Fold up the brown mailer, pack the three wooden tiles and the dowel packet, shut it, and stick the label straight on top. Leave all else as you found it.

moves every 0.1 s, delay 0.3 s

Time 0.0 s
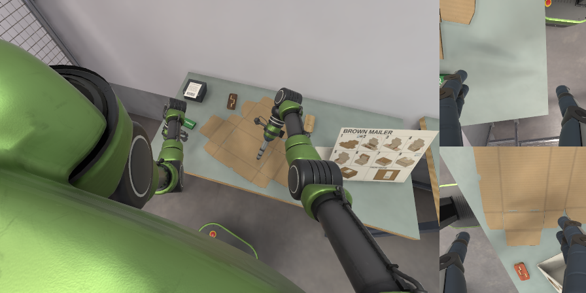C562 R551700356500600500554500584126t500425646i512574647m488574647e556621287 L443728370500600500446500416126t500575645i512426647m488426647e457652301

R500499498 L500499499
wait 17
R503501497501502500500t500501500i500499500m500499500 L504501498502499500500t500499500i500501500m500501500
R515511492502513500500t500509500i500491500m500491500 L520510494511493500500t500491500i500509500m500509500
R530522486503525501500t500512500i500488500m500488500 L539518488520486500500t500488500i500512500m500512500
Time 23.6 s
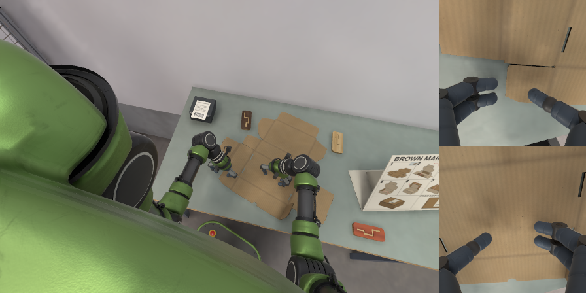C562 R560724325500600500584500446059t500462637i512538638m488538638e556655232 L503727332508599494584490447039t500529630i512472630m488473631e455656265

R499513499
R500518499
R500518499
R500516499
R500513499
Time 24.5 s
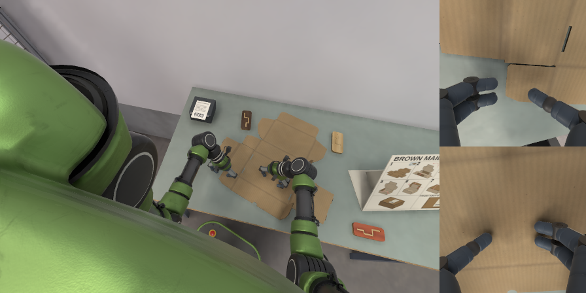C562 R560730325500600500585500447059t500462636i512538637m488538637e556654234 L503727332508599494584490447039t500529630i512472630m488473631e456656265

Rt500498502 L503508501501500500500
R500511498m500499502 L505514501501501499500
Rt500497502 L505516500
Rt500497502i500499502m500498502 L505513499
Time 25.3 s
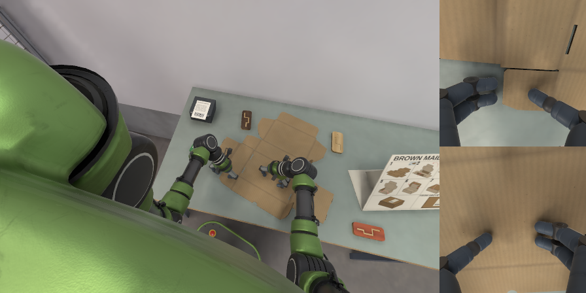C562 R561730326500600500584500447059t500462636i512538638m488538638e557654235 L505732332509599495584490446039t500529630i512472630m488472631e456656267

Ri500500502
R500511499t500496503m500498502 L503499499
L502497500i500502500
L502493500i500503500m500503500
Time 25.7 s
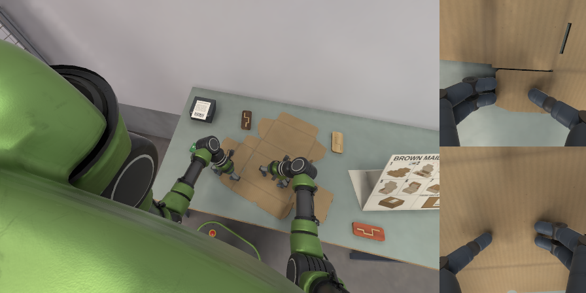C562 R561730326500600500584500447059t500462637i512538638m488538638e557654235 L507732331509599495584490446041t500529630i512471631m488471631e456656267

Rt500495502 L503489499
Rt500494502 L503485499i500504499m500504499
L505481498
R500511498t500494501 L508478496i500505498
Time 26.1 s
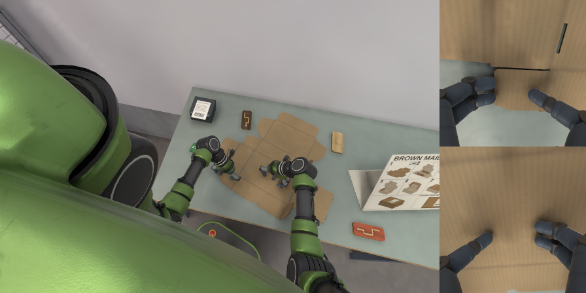C562 R561730326500600500585500447058t500463638i512538639m488538639e557654235 L507731331509599495584490446042t500529630i512470631m488470631e456656266

L512476494m500505498
Rt500493501i500500501m500497501 L515475491i500506498
R500511499 L519476489m500506498
L523478486
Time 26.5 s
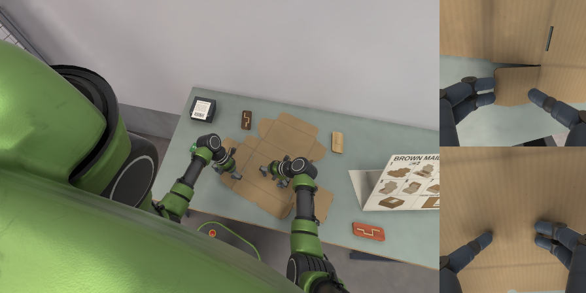C562 R561730326500600500584500447059t500462637i512538639m488538639e557654235 L509724330509600495584490446042t500529630i512470631m488470631e455656264

L528482483i500506499m500506499
L531487481
L533494480
Rt500493501i500501500 L534500480m500501501
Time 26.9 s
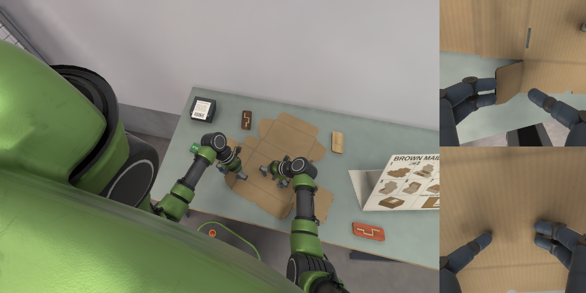C562 R561730326500600500584500447059t500462637i512537638m488538638e557654235 L514716326508600495584490446039t500529630i512472629m488472629e453656264

L533509480i500499502m500499502
Rm500499501 L532516481m500498503
Rt500494502i500502501m500499501 L529524483i500496503m500496503
L525531485i500495504m500494504
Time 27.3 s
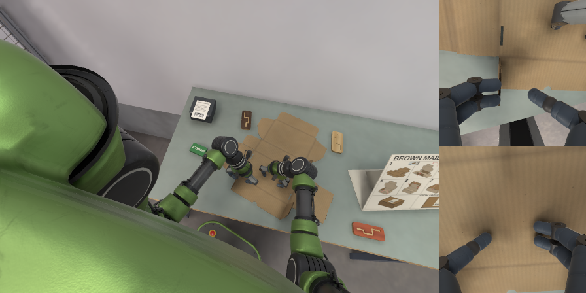C562 R561730326500600500585500447059t500461637i512537638m488537638e557654235 L524714320508600495584491446034t500529630i512477628m488477628e451656265

Ri500503501m500500501 L522535487i500496501m500495502
L519535489m500496501
L513526492
Ri500503501 L507512497
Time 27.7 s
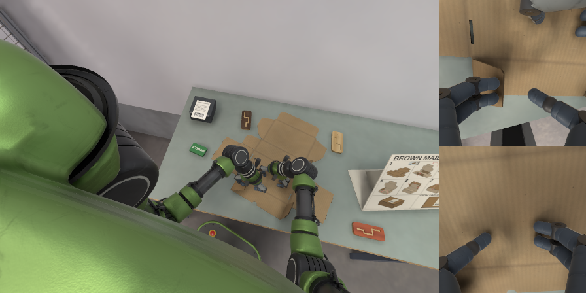C562 R561730326500600500585500447059t500461637i512537638m488537638e557654235 L534723313508600495584490446038t500529630i512473632m488473632e452656268

L502488506
L500469516
Rt500493502 L499470533m500501499
L498482549
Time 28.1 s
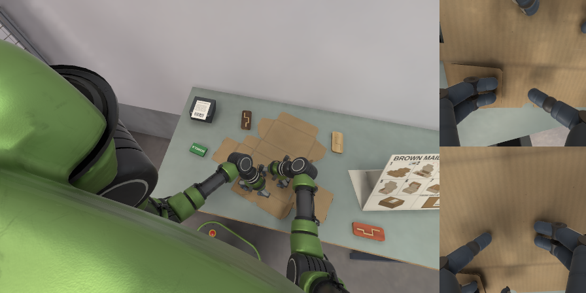C562 R561730326500600500585500447059t500462637i512537638m488537638e556654235 L537729311509599495584490446040t500529630i512472631m488471632e453656270

R499511499 L497496561
Rm500500502 L497504567
Ri500504502 L496506568m500501500
L496507568
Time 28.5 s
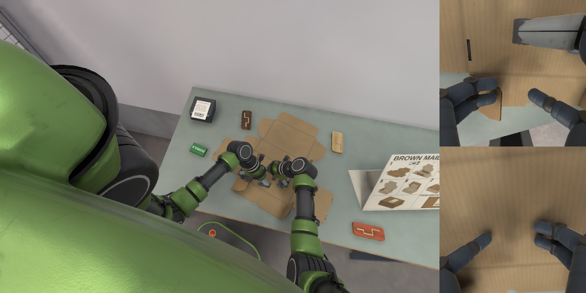C562 R561730326500600501585500447059t500462637i512537638m488538638e557654235 L537720322509599495584489446040t500529630i512472631m488471631e457657272

Rt500493502 L497506570
R498512496 L499507572
L497508569
L496507567
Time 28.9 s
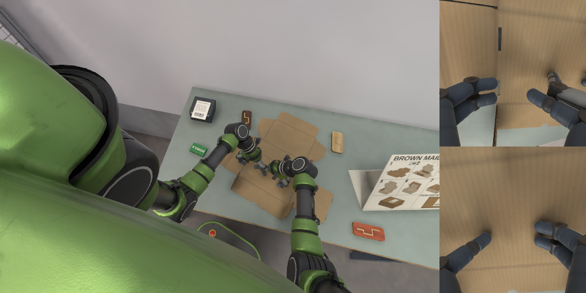C562 R561730327499600500584500446060t500461637i512538638m488538638e557654236 L536722344510599495583489445038t500528629i512472631m488472631e466656284

L495506567
L496505563
L497503546
R499511496 L498502525
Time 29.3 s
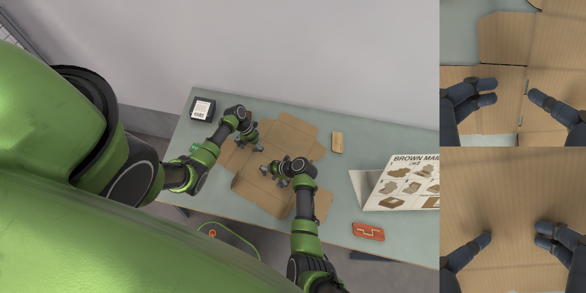C562 R561730326500600501584500446060t500461637i512538638m488538638e556654235 L535725366509599494584489446039t500529630i512472631m488472631e474651303

hold
hold
Ri500503501
Rt500494501
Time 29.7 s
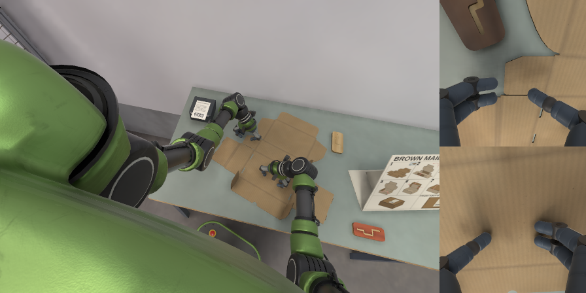C562 R561730326500600501584500446060t500461637i512538638m488538638e556654234 L534726380509599494584489446039t500529630i512472631m488472631e480642319

Rm500501501
hold
Ri500503501 L501501501
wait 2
L501500500
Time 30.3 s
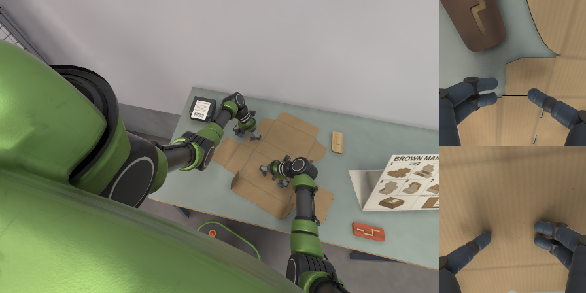C562 R561730326500600501584500446060t500461637i512538638m488537638e556654234 L534726380509599495584490446039t500529630i512472631m488472631e480642319

hold
hold
Rt500495501 L501510499
L502518499
L502520499
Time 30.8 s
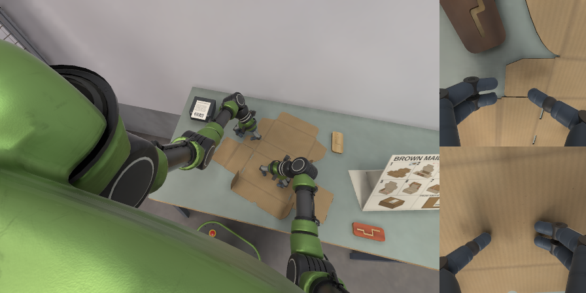C562 R561730326500600501584500446060t500461637i512538638m488537638e556654234 L534726380509599495584490446039t500529630i512472631m488472631e480642320

R498511497t500495502m500502502 L503514499
L505508497
Rt500495502 L508503495
Rt500495502 L508501494
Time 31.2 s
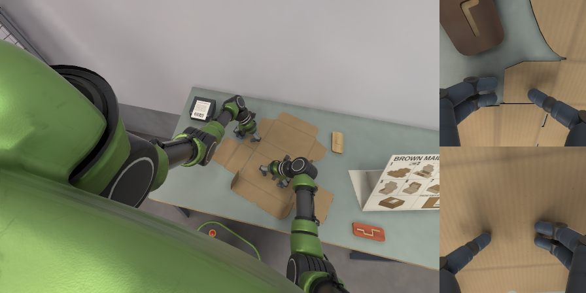C562 R561730326500600501584500446060t500461637i512538638m488537638e556654234 L535731380509599495584489446039t500529630i512472631m488472631e482640322

L507501495
L505501497
Ri500502502 L503500498
Ri500501502 L502497498m500501500
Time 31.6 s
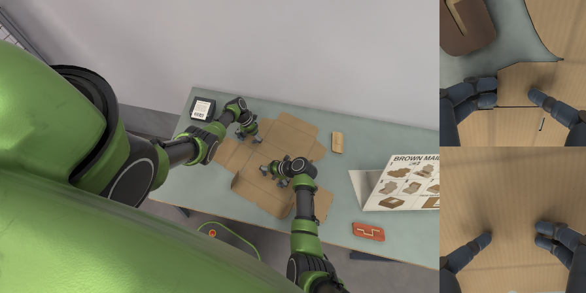C562 R561730326500600501584500446060t500461637i512539638m488538638e556654235 L537732379509599495584490446040t500529630i512472631m488472631e483639323

Rm500500502 L502494498
L503489498i500502499m500502499
Ri500500501 L503485498i500503499m500503499
R499512496 L505481497
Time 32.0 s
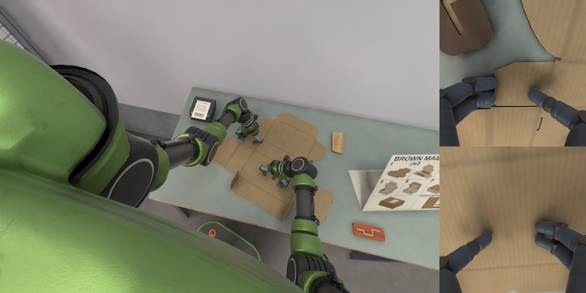C562 R561730326500600501584500446060t500462637i512539638m488539638e557654235 L538732378509599495584490446041t500529630i512470631m488471631e483639322

Rt500494501m500500501 L507478495i500504499m500504499
L511475493i500505499m500505499
Ri500500501 L515474490
L519476487i500506498m500506498
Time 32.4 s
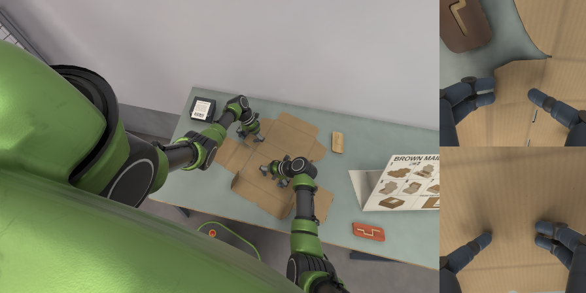C562 R561730326500600501584500446060t500462637i512539638m488538638e557654234 L538727378509599495584490446042t500529630i512470631m488470631e482641319

Rt500494502 L523478485
Ri500500501 L527483482i500506499m500506499
Ri500499501 L531487480i500506499m500506499
L534494478i500504500m500504500
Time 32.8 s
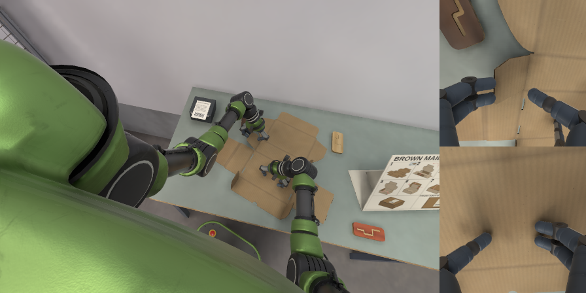C562 R561730326500600501584500446060t500461637i512538638m488538638e557654235 L543718376509600495584490446041t500529630i512471630m488470630e482644315

L534501478i500502501m500502501
Rm500500502 L533509479m500500502
L531517480i500498503m500498503
L528525482i500496503m500496503
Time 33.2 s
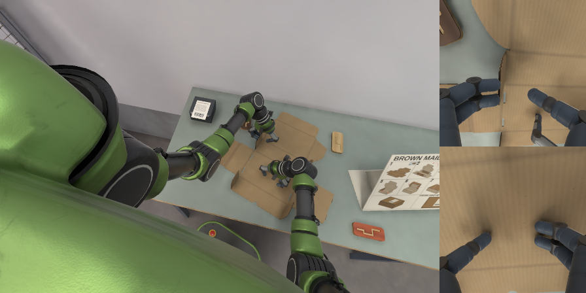C562 R561730326500600501584500446060t500461637i512538638m488538638e557654235 L552714370508600495584490446035t500529630i512477628m488477628e484645312

L525531484i500494504m500494504
L522534487i500496501m500495502
L518534488i500497500m500497500
L512525491m500499499
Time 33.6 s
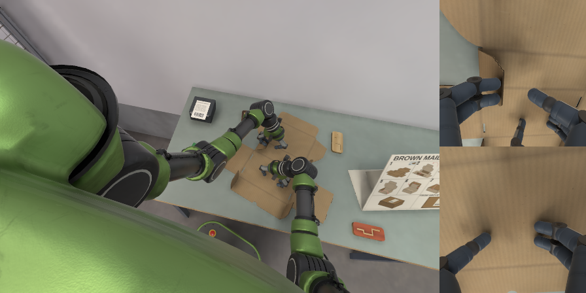C562 R561730326500600501584500446060t500461637i512538638m488537638e556654235 L562719363508600495584490446036t500529630i512475631m488475631e489644311

R498511497 L506511495m500500499
L502486498
Rt500496501m500501501 L501464500i500501500
L500448500
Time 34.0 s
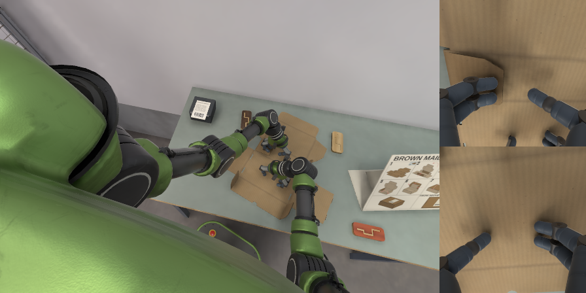C562 R560730326500600501584500446060t500461637i512538638m488537638e556654235 L567729359509599495584490446039t500529630i512472631m488472631e494640314

Ri500500501 L499444500
Rm500502502 L499459500
Rt500496502 L499477500
hold
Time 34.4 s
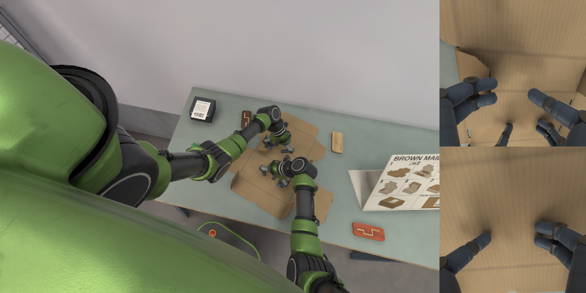C562 R561730326500600501584500446060t500461637i512538638m488538638e556654235 L568715359509599495584489446039t500529630i512472631m488472631e491643309

hold
hold
hold
hold
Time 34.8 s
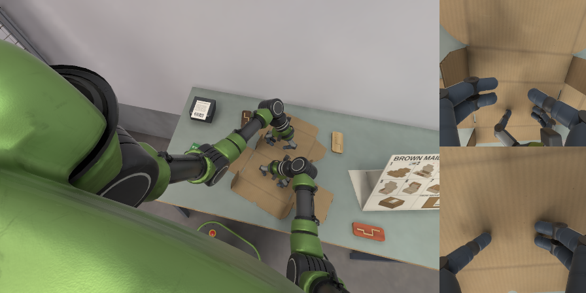C562 R560730326500600501584500446060t500461637i512538638m488538638e556654235 L568710359509599495584490446039t500529630i512473631m488472631e490644309

hold
L484501514500500503500t500497500i500503500m500503500
L468501528499500507500t500495498i500504499m500503499
Ri500499501 L455502540499500510500t500497500i500502500m500503500
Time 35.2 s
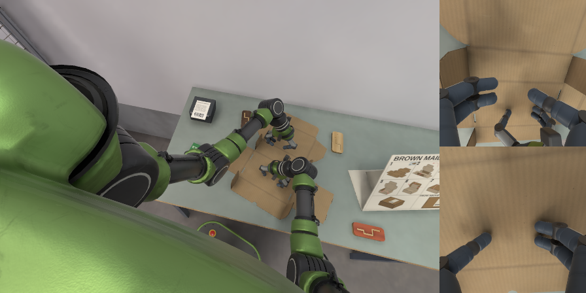C562 R560730326500600501584500446060t500461637i512538638m488538638e556654235 L568710359509599495584490446039t500529630i512473631m488472631e490644309

Rt500496501 L453505542498500510500t500495498i500504499m500504499
L462521533499500508500t500501501i500501500m500501500
L475536522499500506500i500499500
L487538510i500499500
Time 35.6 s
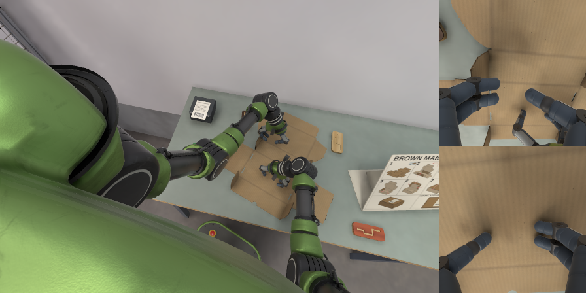C562 R560730326500600501584500446060t500461637i512538638m488538638e556654235 L558710368502600494584495446033t500525629i512475631m488475630e490642313

R499511496 L494529504
L497516501
hold
hold
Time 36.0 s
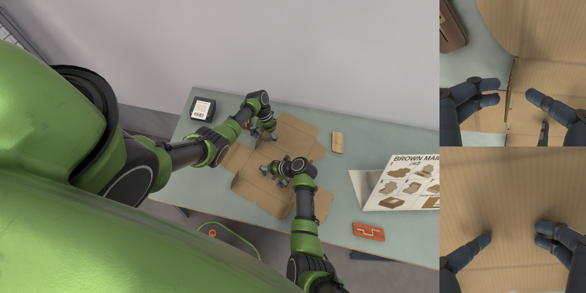C562 R561730326500600500584500446060t500461637i512538638m488538638e556654234 L550720375496600492584500446033t500526630i512476630m488476630e491638320

hold
hold
Lt500495500i500505500m500504500
Rm500502501
Lt500495500i500505500m500504500
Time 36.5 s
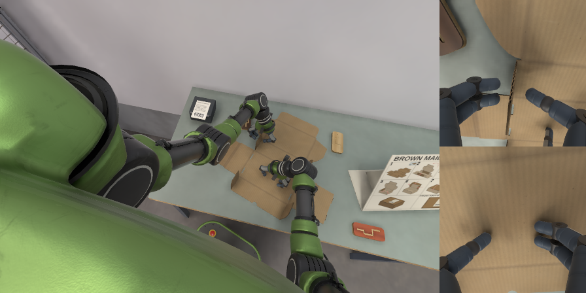C562 R561730326500600501584500446060t500461637i512538638m488538638e556654234 L549723375495600493584500446033t500526630i512476630m488476630e491636322

L500500500t500495500i500505500m500504500
Lt500495500i500505500m500504500
Lt500495500i500505500m500504500
Ri500499501 Lt500495500i500505500m500504500
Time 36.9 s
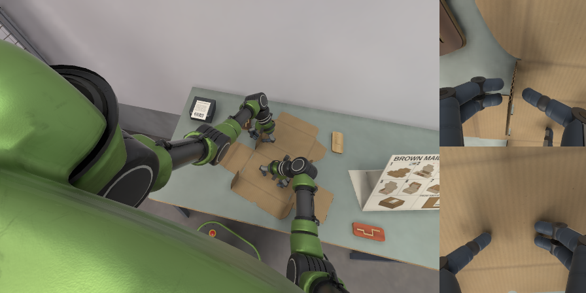C562 R561730326500600501584500446060t500461637i512538638m488538638e556654234 L549723375495600493584500446023t500521630i512481630m488480630e491636322

Lt500495500i500505500m500504500
Lt500495500i500505500m500504500
Lt500495500i500505500m500504500
Rt500497502 Lt500495500i500505500m500504500
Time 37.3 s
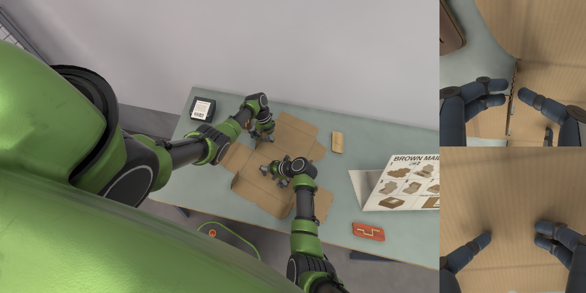C562 R561730326500600501584500446060t500461637i512538638m488538638e556654234 L549723375495600493584500446012t500514630i512486630m488484630e491636322

Lt500495500i500505500m500504500
Rm500502502 Lt500499500i500500499m500504501
Lt500501499i500500499m500504500
Lt500499499i500501499m500499500
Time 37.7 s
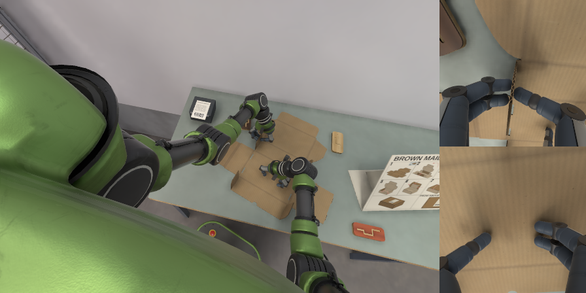C562 R561730326500600501584500446060t500461637i512538638m488538638e556654234 L549723375495600493584500446001t500509630i512492631m488490630e492636322

Rt500497501 Lt500491494i500507497m500504497
Lt500484489i500512494m500509494
Ri500498501 Lt500480484i500516490m500514491
L500499499503500498500t500482486m500514491
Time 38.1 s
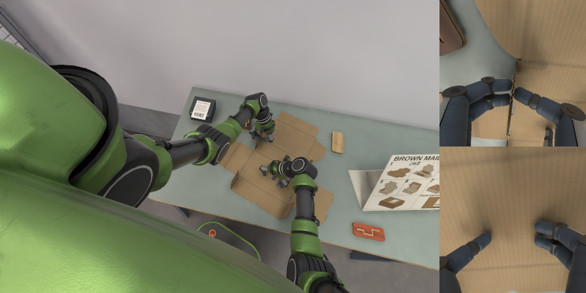C562 R561730326500600501584501446060t500461637i512538638m488538638e556654234 L549723375495600493584500446001t500509630i512491631m488491631e492636322

L499497497509500494500
L498494495514500491500t500484487i500516490
L496492492517500489500
L494491489518500489500
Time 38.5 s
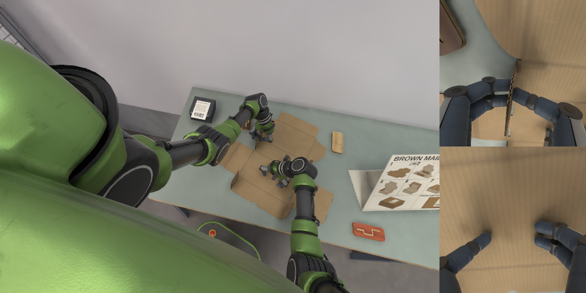C562 R560730326500600501584500446060t500461637i512538638m488538638e556654234 L549723375496600494584500446000t500506628i512492630m488492629e491637321

Ri500498500 L493490486518500489500
L491491482518500489500
L489492479517500489500
L488494475516500490500
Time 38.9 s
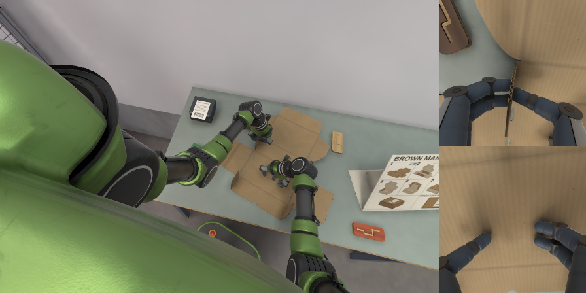C562 R561730326500600501584500446060t500461637i512538638m488538638e556654234 L548721373508599513584500446000t500506628i512492630m488492629e482647308

L486497473514501491500
L485501472512501492500
Ri500498501 L485505471510501493500
Rt500498501 L485510472507500495500
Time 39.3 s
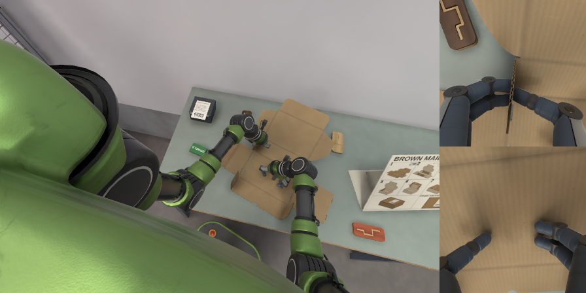C562 R560730325500600500584500446060t500461637i512538638m488538638e556654234 L546718368519593532585501447000t500506628i512492630m488492630e471654291

L486514474505500497500
Rm500503502 L488516477
L490517481500501499500
L493515486t500484488i500517490m500515489
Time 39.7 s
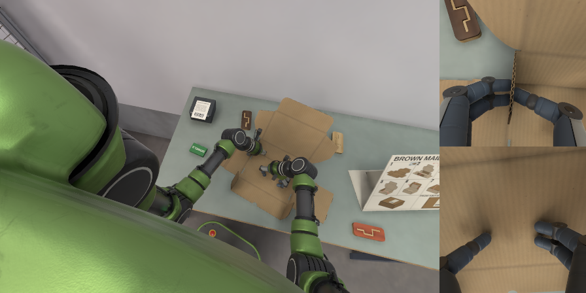C562 R561730326500600500585500447060t500461637i512538638m488538638e557654235 L541719360527586544585501447000t500506628i512492630m488492631e461657276

L495512490
L498509494
hold
hold
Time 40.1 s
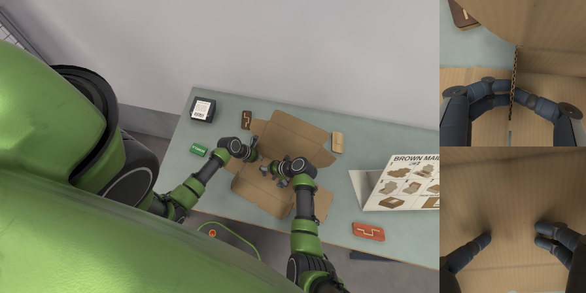C562 R561730326500600500585500447060t500461637i512538638m488538638e557654235 L539722356528584546585501447000t500506628i512491629m488492631e458657273

hold
L499508497t500485490m500515488
L499510497
L499511497
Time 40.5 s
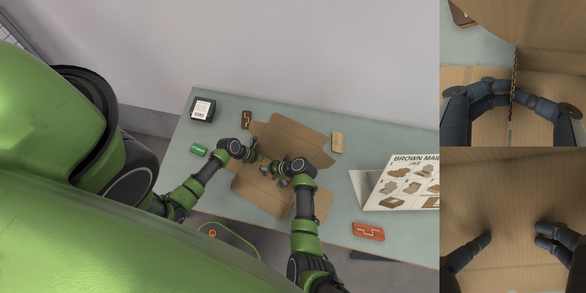C562 R561730326500600500585500447060t500461637i512538638m488538638e557654235 L538722356528584546585500447000t500506628i512491629m488492631e458657273

L500511497
hold
R500512497 Li500517491m500516487
hold
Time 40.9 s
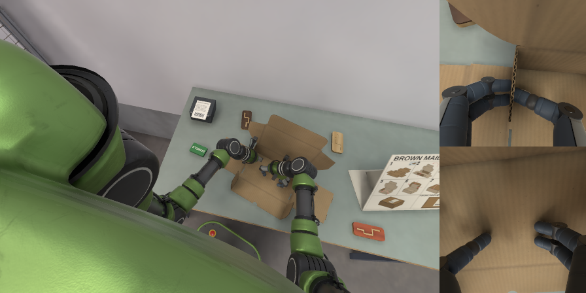C562 R561730326500600501585500447060t500461637i512538638m488538638e557654235 L538723356528584546584500447000t500506628i512491629m488492631e458657273

hold
hold
R500491490504500497500t500508493i500491492m500492493 L501509499
R500470482510500494500t500512493i500488493m500488493 L501510499
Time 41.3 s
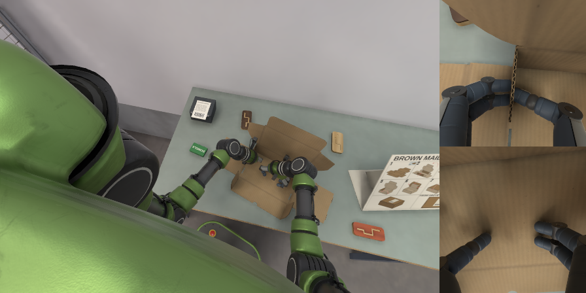C562 R561730326500600501585500447060t500461637i512538638m488538638e557654236 L538723356528584546585500447000t500506628i512491629m488492631e458657273

R501448477515500491500t500512493i500490493m500489493 L501510499
R502438474517500489500t500502499i500501500m500500499 L500509498t500483486i500516492m500514490
R504447467521500487500t500514493i500490496m500490496
R507462460524500484500t500505497i500496498m500496498 L499510499
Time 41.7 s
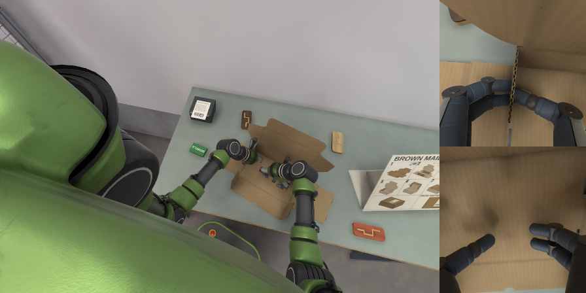C562 R561726323504600506585500447042t500470631i512528632m488529632e555655229 L538723355528585545584500446000t500505628i512491629m488491631e457657271

R510478454527500483500t500511494i500491496m500491496 L499510499
R512488452529500482500t500495503i500502501m500502501 L499511499t500484488
R513494451530500481500i500503502
R513496451530500481500
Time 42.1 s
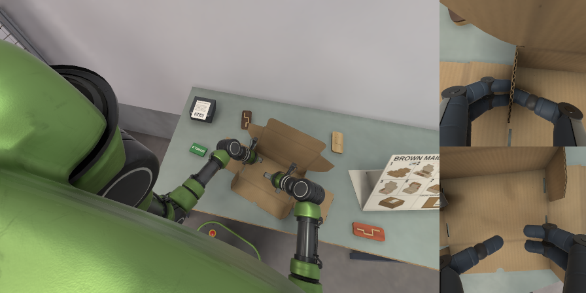C562 R562710313519594529585500447026t500479627i512522629m488522629e550656207 L538724355528585545584501446000t500505627i512491629m488491630e458657272

R512499455528500483500
R512503459525501484500
R512510465521502486500 L499512499
R510529474515502489500
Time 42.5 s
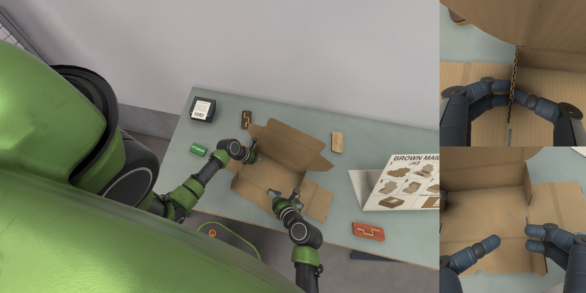C562 R566707299535574558585501448032t500475629i512524630m488524630e543649179 L538724356528584545584501446000t500505627i512491629m488491630e458657273

R507544483509502493500
R504543492
R502531498
R501516500
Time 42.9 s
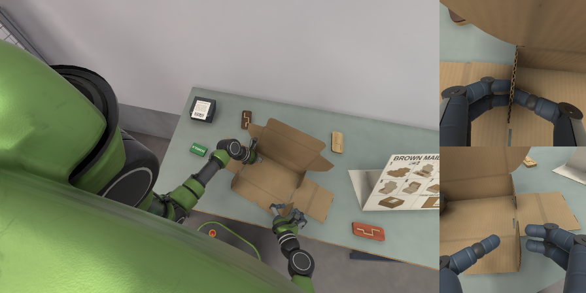C562 R570712288544554572585501447033t500474630i512524631m488524630e536642167 L538724356528584546584501446000t500505627i512491629m488491630e458657273

hold
hold
R500501501
hold
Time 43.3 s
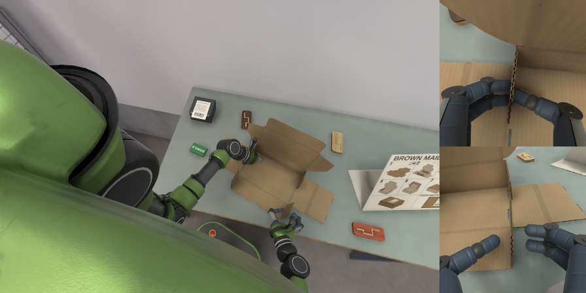C562 R570721287546551573584500446033t500474630i512524631m488524630e536644170 L538724356528584546584501446000t500505627i512491629m488491630e458657273

Rt500501500i500499500
Rt500505500i500495500m500495500
hold
Rt500505500i500495500
Rt500505500i500495500m500495500
Rt500505500i500495500m500495500
Rt500505500i500495500
